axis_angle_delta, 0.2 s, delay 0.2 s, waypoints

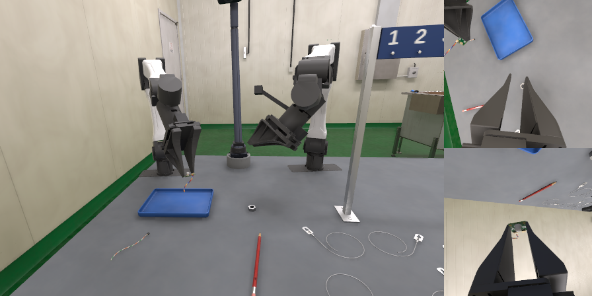R 378 -157 141, 67 39 -63, -54 84 -5, 24. L 298 21 190, -6 -64 -77, -70 58 -42, 21. Camera 900 -64 369, -95 0 -31, 1 100 -3

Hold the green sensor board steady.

right position: -1.0 0.1 0.6; rotation: 0.02 -0.63 0.77 7.4; gripper: 1.4
left position: 1.1 -1.1 0.0; rotation: 0.72 -0.69 0.01 1.1; gripper: 2.1
